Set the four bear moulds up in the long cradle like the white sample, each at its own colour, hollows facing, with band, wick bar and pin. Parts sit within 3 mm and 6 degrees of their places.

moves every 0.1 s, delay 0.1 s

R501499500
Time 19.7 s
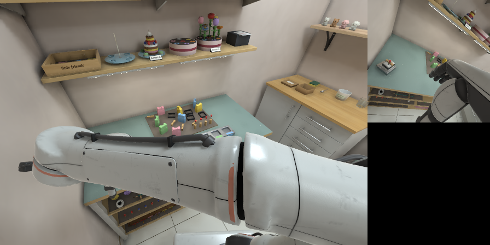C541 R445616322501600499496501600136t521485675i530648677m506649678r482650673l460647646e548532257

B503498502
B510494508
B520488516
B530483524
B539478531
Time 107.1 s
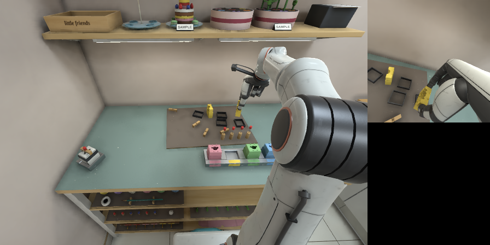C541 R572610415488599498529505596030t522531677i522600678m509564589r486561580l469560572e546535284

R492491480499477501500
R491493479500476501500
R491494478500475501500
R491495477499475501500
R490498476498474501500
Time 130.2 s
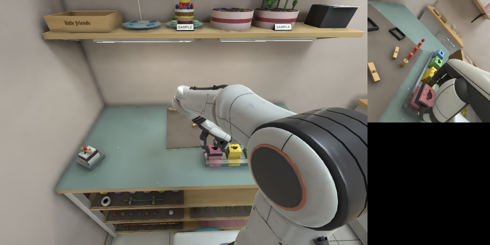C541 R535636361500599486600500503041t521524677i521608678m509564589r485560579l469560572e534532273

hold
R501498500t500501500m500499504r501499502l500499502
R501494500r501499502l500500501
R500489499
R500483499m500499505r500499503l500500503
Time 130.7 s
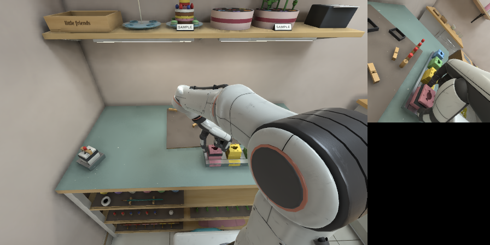C541 R535635361500599486600500503043t521522677i521610678m509563594r486559582l469558575e535532273

R501478500t500502500i500499500m500499512r499499511l501497510
R505474505t501502500m500500509r499499507l501498506
R511473513m500500507
R523478529r500500503l501500502
R535486544r500500503
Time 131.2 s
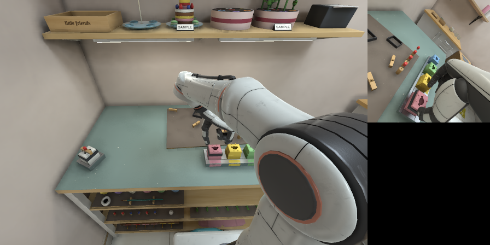C541 R537623364500599487600500503041t521524677i521609678m509562604r486557591l469556582e536532271

R541495552
R543501554
R543507554
R543512552
R542517551
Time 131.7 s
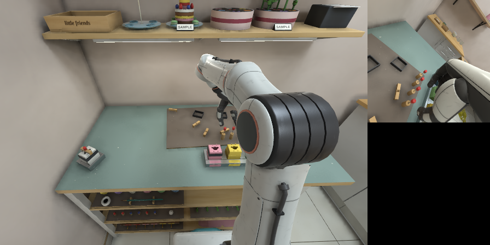C541 R558620391499599485600501503040t521524677i521609678m509562606r486557594l470556584e536538293

R540522549
R537526545502499499500
R533526540
R524519529
R514513517
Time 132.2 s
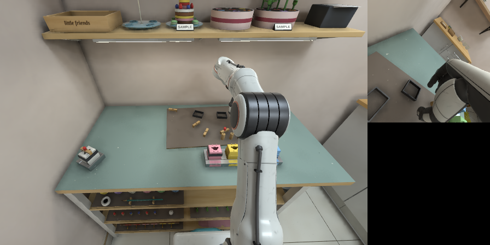C541 R578632416499599484600501504040t521524677i521609678m509562606r486557594l470556584e541553317

R506505507
R501501502
hold
hold
hold
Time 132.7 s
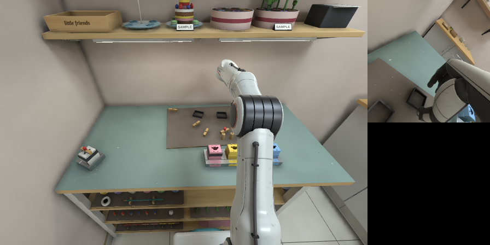C541 R582636421500599486600501504040t522524677i521609678m509562606r486557594l470556584e543556321

hold
R499499500
hold
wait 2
R500504499
R500511498
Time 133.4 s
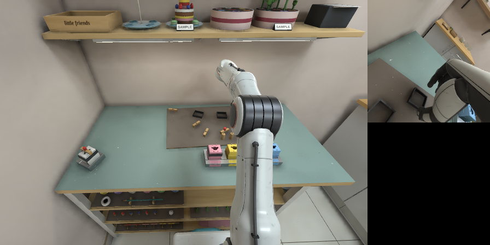C541 R582636421500599486600500504040t522524677i521609678m509562606r486557594l470556584e543556321

R500519498
R500522499500500499500t500503500i500497500
R500518499t500506500i500491500
R500512499i500490500
Rt500505500i500495500
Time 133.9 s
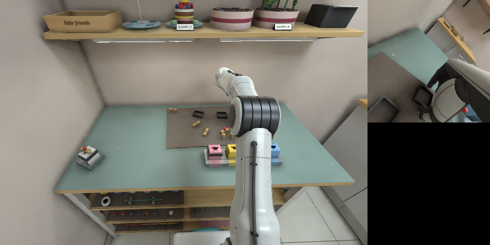C541 R582645421501599486600500504036t522526677i521606678m509562606r486557594l470556584e543558323

Rt500504500i500496500
R500501499t500505500
Rt500501500i500499500
Rt501506499i501494499m500500498r500500499l500500499
Rt501511498i501488497m500499495r500500496l500500496
Rt502515497i502484496l501500496
Rt502515497m500500495r500500496l501501496
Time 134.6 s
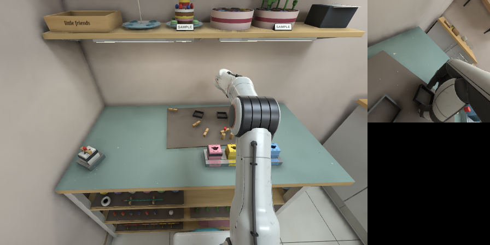C541 R582647421501599486600500504029t521530677i522599678m509562604r486557592l470556583e543558323

R500499499t502516497m500500495r500500496l501501496
R500495499i501486497r500500496
R501489498500499500500m500500496r500501496l500501497
R503479495500494500500m500500496r500501496l500501497
R505471491500488500500
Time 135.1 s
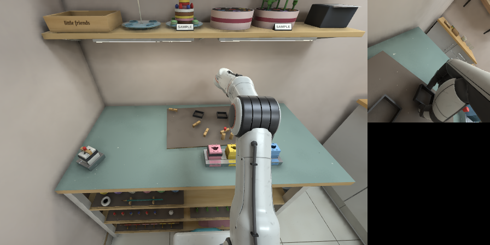C541 R582645421501599486600500505027t521531676i521598678m509561596r486557586l470557577e543557322

R508465485500481500500m500500496r500501496l500501497
R510463480500476500500
R511465477501474500500m500501497r499501497l500501498
R511468475501473500500
R512473473500473500500t501516497m500502498r499502498l500501499
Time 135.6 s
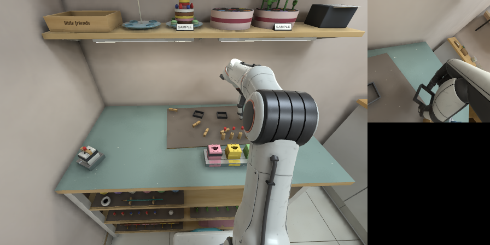C541 R586627413506599487591500541028t522531676i521598678m509562591r486559581l469559573e544542302

R511478471500474500500
R510484471501475500500
R509489471501477500500
R509493471500479500500
R508497472500481501500
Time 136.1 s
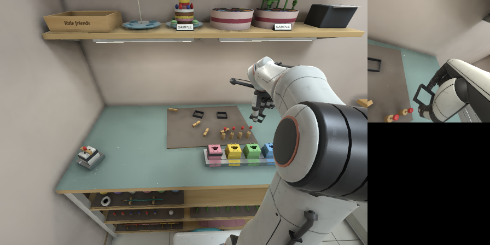C541 R592617399511599492561499579028t521531676i521598678m509564589r485560579l469560572e543533276

R507500473500483501500
R507503474499485500500
R506505475499486500500
R505506476499486501500
R505507476500487501500
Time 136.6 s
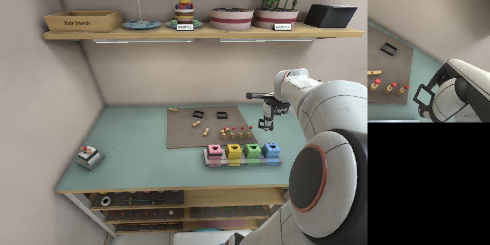C541 R596618385513599496532500595028t521531676i521598678m509564589r485560579l469560572e540531262

R505508476500488500500
R504510475499488500500
R504511474499488500500
R504512474499489500500
R503512476499490500500
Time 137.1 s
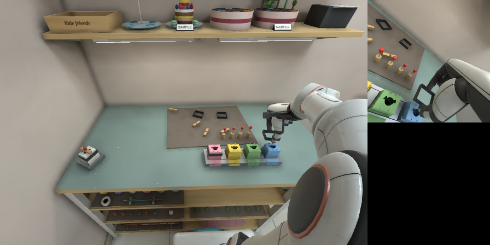C541 R599623372514599499509499600028t521531676i521598678m509564589r485560579l469560572e536531256

R502510482499492500500
R502506489499495501500
R501503495
hold
hold
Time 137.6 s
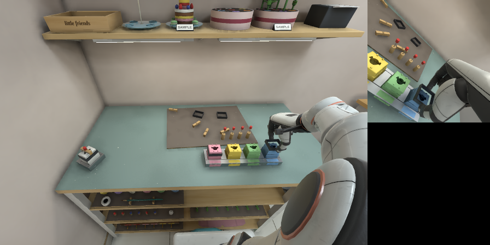C541 R600627364514599501496499600028t521531676i521598678m509564589r485560579l469560572e535531255

hold
R501501500
R501503501499500501500
R501505500
R500508500
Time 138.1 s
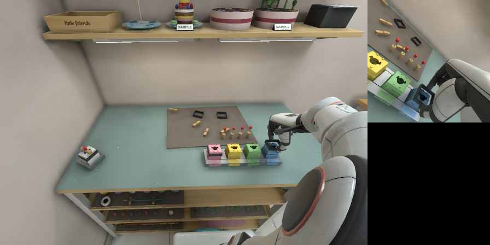C541 R600628364513599500497501600028t521531676i521598678m509564589r485560579l469560572e535531256

R500511500
R500511500
R500511499
R500510499
R500507499t500516497r500501500
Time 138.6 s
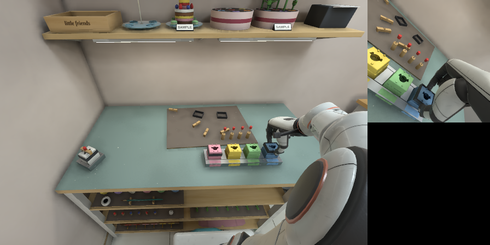C541 R601633364513599500497501600028t522531676i521598678m509564589r485560579l469560572e537531257

R500504500
hold
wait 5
R500501500
hold
hold
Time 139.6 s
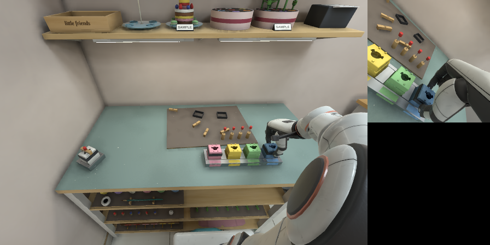C541 R601635364513599500497501600029t521531676i521598678m509564589r486561580l469560572e537531258

Rt500512498i502489498
Rt500504499i501496499
Rt500499500i500501500
Rt500499500i500501500
Rt500498500i500502500
Rt500498500i500502500
Rt500496500i500504500
Rt500497500i500504500m500500502r500499501l500499501
Rt500499500i500504500m500499508r500499502l501497504
Rm500497510r500497509l502496506
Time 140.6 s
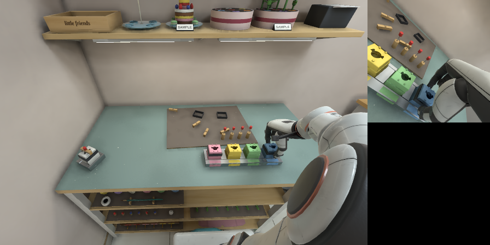C541 R601636364513599500497501600037t521526676i521604678m509563590r486560580l468559573e538531258

R500498500i500502500m500498511r500497507l501499506
R500494500m499500508r500499504l501499504
R500489499m499501506r500498504l500500502
R500483499r500499504l500500502
R499478501500500501500t500498500i500502500r500499504l500500502
